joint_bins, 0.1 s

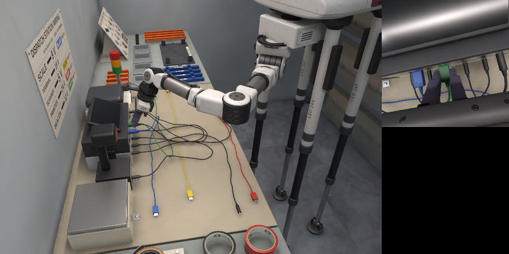R joints -37 89 88 110 -68 -76 -55, 784 -179 941, 42 -15 -89, -34 -94 0, 18. Torso joints 656. Base. Camera 1072 865 1649, -38 -72 -57, -88 48 -2

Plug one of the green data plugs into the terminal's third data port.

128 128 128 128 128 128 128 69 128 128 128 128
